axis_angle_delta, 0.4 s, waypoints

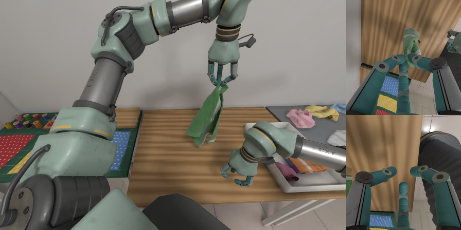R 434 11 930, 1 7 -100, -99 -15 -2, 30, tips 0 -23 147, 20 12 147, -20 11 147. L 552 186 1234, 24 4 -97, -11 -99 -7, 2, tips 0 17 147, 5 -1 149, -5 -2 149. Base. Head 37 39. Camera 99 48 1440, 61 47 -63, 61 -80 -1

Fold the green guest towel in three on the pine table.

right position: -0.1 0.1 0.0; rotation: -0.98 -0.18 0.02 0.2; gripper: 3.0; index: 0.0 0.0 0.1; middle: 0.0 0.0 0.0
left position: -0.1 0.3 0.1; rotation: -0.93 -0.34 -0.18 0.1; gripper: 1.9; thumb: 0.0 -1.8 -0.9; index: -2.7 1.3 -2.1; middle: 2.7 1.5 -2.1
base: 2.4 -2.4 0.0
head: -0.1 0.0
